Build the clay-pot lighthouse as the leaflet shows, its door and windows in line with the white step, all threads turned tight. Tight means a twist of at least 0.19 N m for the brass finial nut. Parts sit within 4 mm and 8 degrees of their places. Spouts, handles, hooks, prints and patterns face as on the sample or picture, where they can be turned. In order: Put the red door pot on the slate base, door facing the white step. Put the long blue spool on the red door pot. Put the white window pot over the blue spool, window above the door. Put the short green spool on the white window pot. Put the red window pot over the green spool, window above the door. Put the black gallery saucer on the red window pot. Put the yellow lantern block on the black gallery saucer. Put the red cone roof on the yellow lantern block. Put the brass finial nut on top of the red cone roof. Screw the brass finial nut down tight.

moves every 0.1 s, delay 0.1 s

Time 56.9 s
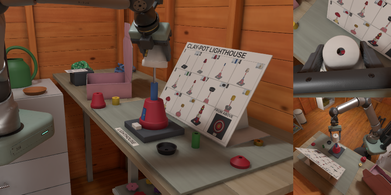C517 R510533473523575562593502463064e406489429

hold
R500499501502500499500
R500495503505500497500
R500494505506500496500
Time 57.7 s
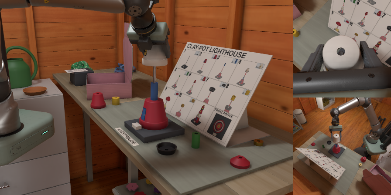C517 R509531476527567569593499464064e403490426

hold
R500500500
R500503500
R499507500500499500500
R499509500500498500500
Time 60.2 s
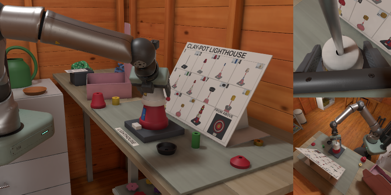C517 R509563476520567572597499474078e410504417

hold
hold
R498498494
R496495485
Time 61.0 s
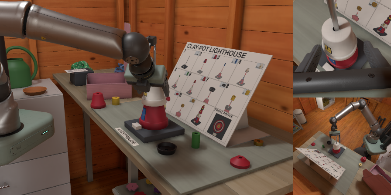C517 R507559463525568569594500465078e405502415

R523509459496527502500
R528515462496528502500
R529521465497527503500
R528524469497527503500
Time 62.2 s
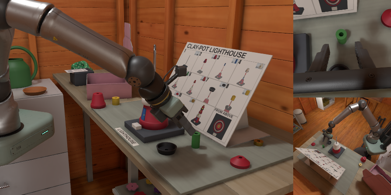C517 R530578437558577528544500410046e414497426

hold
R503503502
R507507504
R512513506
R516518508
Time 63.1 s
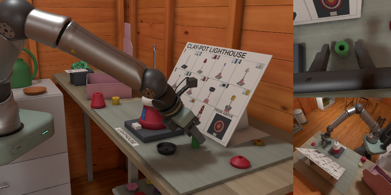C517 R539588441558577528544500410046e423503427

R503502501
hold
R500500500
R500500500500500500460
R500500500500500500460
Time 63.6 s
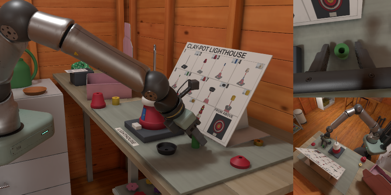C517 R540589442558577528544500410046e424504427

R500500500500500500460
R500500500500500500490
R500500500500500500490
R500500500500500500490
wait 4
R500493500
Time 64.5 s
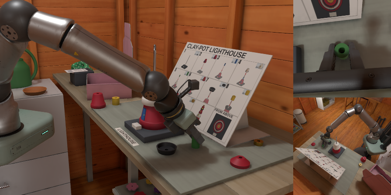C517 R540589442558577528544500410022e424504427

R499483501
R497469503500502500500
R494459505500503500500
R490453509500505500500
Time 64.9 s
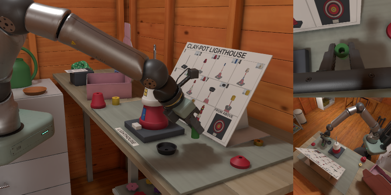C517 R539581442558577527543500410022e422500430

R488452512500507500500
R486451514500507500500
R485452514500507500500
R484453515500507500500
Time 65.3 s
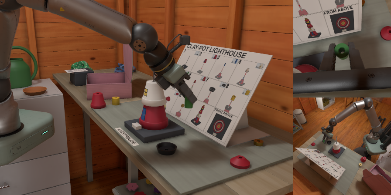C517 R534559447561576521534499406022e413485441

R484454518500507501500
R484454519500507501500
R483455519500507500500
R481456520500507500500
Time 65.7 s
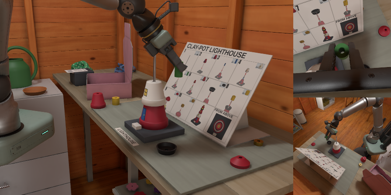C517 R527538455562577514523499403022e402474455

R481456521500507500500
R480458522500507500500
R478462521501506500500
R478473518500504500500
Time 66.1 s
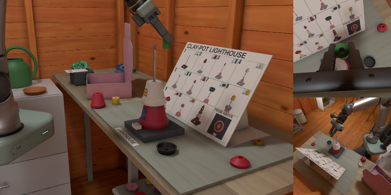C517 R517517466564577507511500401022e391467469

R481487514500503500500
R488500508
R495508503
R499507501
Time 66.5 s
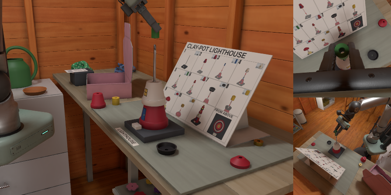C517 R510512471564576504507500400022e382465478

hold
R500500500
hold
hold
hold
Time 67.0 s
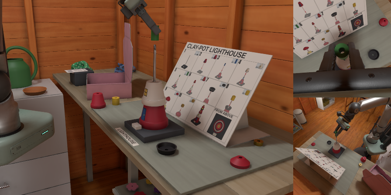C517 R509514471564577505507500400022e382465479

R500505499
R500509499
R500511500
R500512500
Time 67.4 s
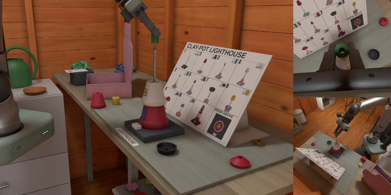C517 R509516471564576505507500400022e382465479

R500517500
R500524500
R500534500
R500543500
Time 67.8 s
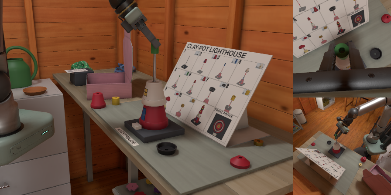C517 R510525471564576505507500400022e383465478

R500544500
R500540500
R500528500
R500515500
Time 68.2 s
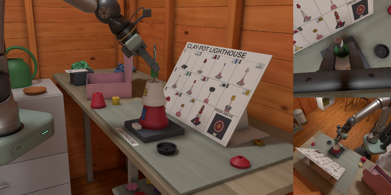C517 R510544471564576505507500400022e387466474

R499506500
hold
hold
hold
R500501500500500501514
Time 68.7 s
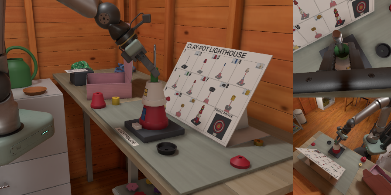C517 R509546471564576505507500400022e388466473

hold
hold
hold
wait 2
R493499499
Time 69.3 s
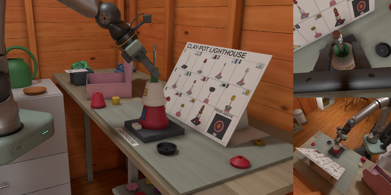C517 R509546471564577505507500400036e389466473

R484498500
R474499504
R469501508500501500500
R479501505
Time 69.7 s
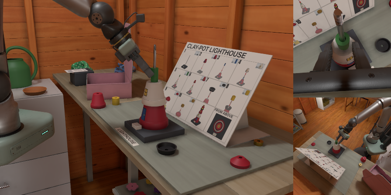C517 R503546471564577505507500400036e383465478

R493501502
hold
hold
hold
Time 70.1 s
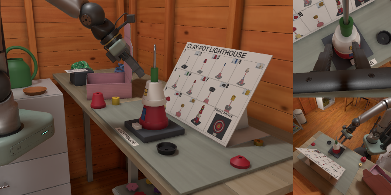C517 R497546473564577504506500400036e378464483

hold
hold
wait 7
Re499500496
hold
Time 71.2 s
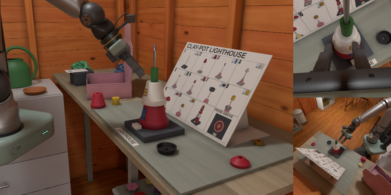C517 R497546473564577504506500400036e378464482

hold
R500500500
R494502507500502500534e493499497
R481508523500505500500
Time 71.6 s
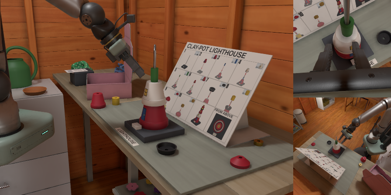C517 R497546473564577504506500400036e378464482

R469514540500508500500
R463517549501511500500
R465516549501512500500e477500509
R467515545501512501500
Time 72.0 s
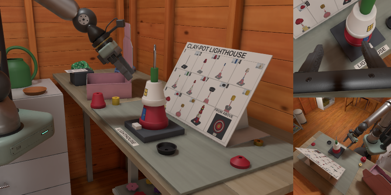C517 R486551487564577497496500400070e371464482

R467513541500512501500
R467511539500512501500
R466511538501512501500
R465511538501511501500
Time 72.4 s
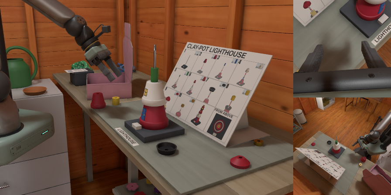C517 R472557505561578485477500403070e363464488

R464511538501511501500
R465512538501511501500
R465512537501511501500
R465512537501511501500
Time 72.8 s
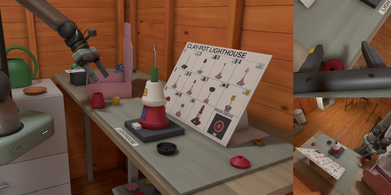C517 R455562522557578476461500408070e363464490

R467514536501511501500
R474518530501508501500
R484521522501505501500
R494520511
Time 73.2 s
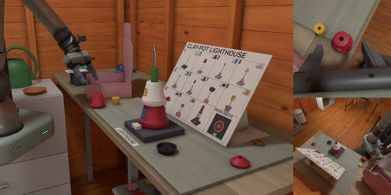C517 R443568535553579469449501414070e378465491

R502515503
R502508499
hold
hold
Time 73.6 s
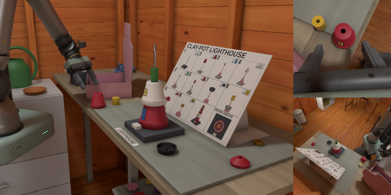C517 R442574538552579469448501415070e390467493

R501500499
R503502497
R506506494
R512512490499500500500
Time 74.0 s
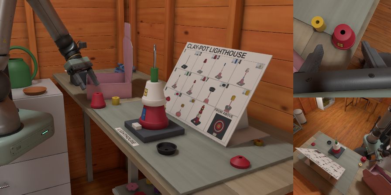C517 R443575537552579469448501415070e390467493

R517517488
R516517490
R512514492500500499500
R508510494
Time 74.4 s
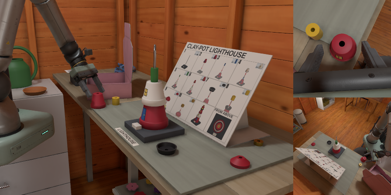C517 R450582533552579468448500415070e398469493

R505506497
R503502499
hold
hold
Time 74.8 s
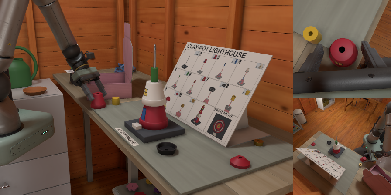C517 R452584531553579468448500415070e401470493

R500500500500500500460
R500500500500500500460
R500500500500500500460
R500500500500500500490
R500500500500500500490
R500500500500500500490
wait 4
R500493500
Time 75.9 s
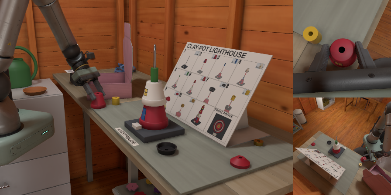C517 R452584531553579468448500415047e402470493

R500484500
R500471499500499500500
R500460499500496500500
R500453500500492500500
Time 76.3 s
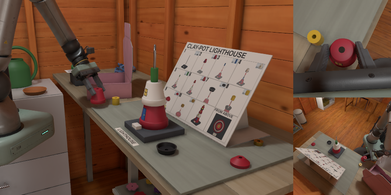C517 R452577531553579468448500414047e393467492

R502450500499489500500
R503449499499486500500
R503449498500484500500
R504449497500483500500
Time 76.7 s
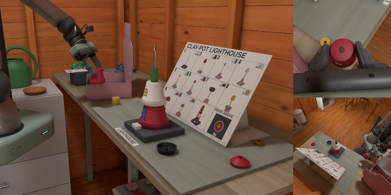C517 R453555531557579477463500407047e361464491

R507450496500483500500
R509454494499484500500
R510459491499485500500
R514470487500487500500
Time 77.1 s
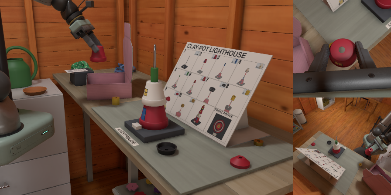C517 R455535529561579491485501401047e345467485

R518479483500488500500
R524485478499487500500
R529487472499486500500
R532487468500485500500
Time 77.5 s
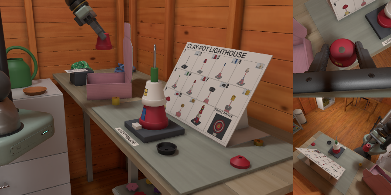C517 R463522522561579505508500400047e346467480

R533485467500484499500
R533485466500483499500
R532484466500483500500
R532484466499484500500
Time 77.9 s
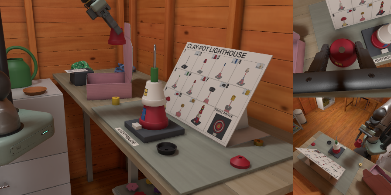C517 R476516509559579518529501404047e355465475

R532486465499484499500
R532488464500483499500
R531490464500483499500
R531493465500484500500
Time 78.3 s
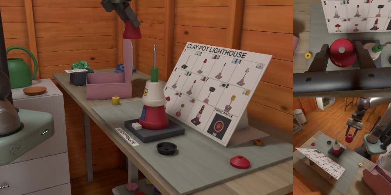C517 R490509493552579532552501415047e372464479

R530496466500485500500
R526503470500488499500
R519510477500491499500
R511522486500494500500
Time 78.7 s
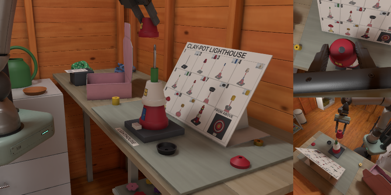C517 R505507476542579545572501431047e396468484

R506532493500496500500
R502528497
R500518499499499500500
R500509500
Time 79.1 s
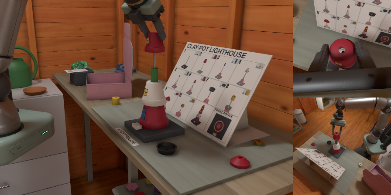C517 R508517472539579548577501436047e404470483

R500503500500500500500
hold
hold
R500505500e502501504
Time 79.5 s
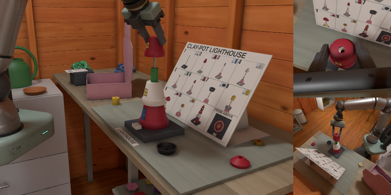C517 R508521472539579548577500436047e404470483

R500510500
R501512500
R500511499
R500511500500499500500
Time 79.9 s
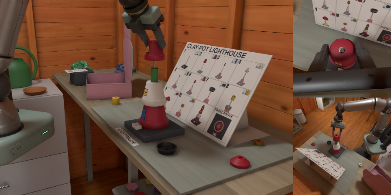C517 R508524472539579548577500436047e405470484

R500512500
R500519500
R500526500
R500530500
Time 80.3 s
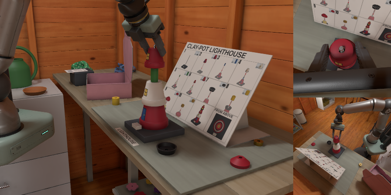C517 R508531472538579548578500437047e406471484

R500530500
R500522500500499500500
R500512499
R499505500
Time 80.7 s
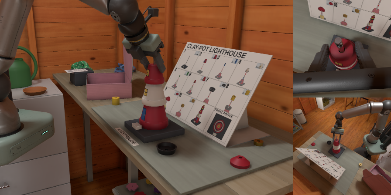C517 R508543472538579548578500438047e409472484

hold
hold
hold
R501500500500500500512
hold
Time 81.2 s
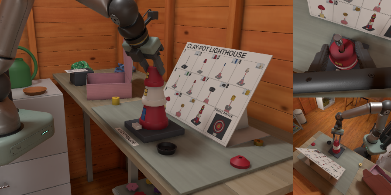C517 R508544472538579548578500438047e409472484

hold
hold
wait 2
R495499494
R490499486500501500500
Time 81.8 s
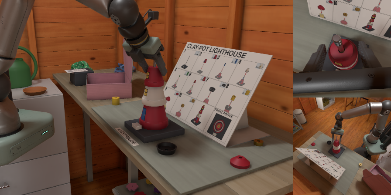C517 R508544472538579548578500438059e409472484

R486503473500504500500
R485510463499509501521
R490519459499518501500e497499498
R496528460499526501500
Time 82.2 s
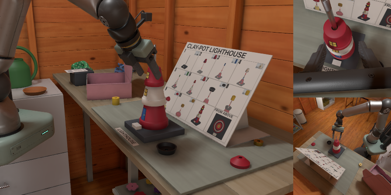C517 R503546461541579545574500432071e406471481

R501535465499529502500
R504539468499530502500
R506541471499530502500
R508542472499529502500
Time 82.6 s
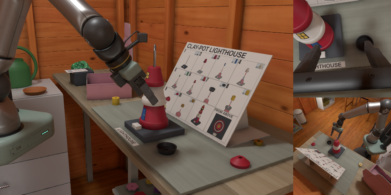C517 R502561444554581524539501408080e408472482

R511540478499526501500e526513508
R513535485499521501500e527515510
R512526493499513501500
R510517497500506500500
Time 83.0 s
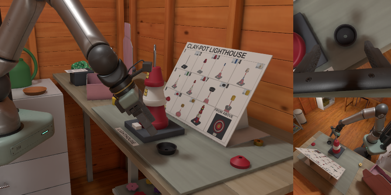C517 R507578435557582501500501400080e419478485

R506508500
R502502500
hold
hold
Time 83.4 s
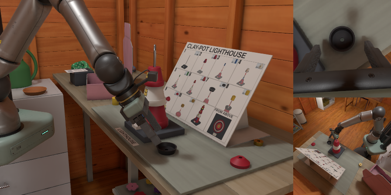C517 R510583434557582498495501400080e423480485

R504505500
R509511500
R514516500499500500500
R517518499
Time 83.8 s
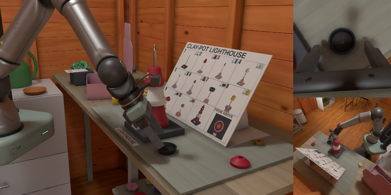C517 R512586434557582498495500400080e426482484

R513515500
R508509500
R503503500
hold
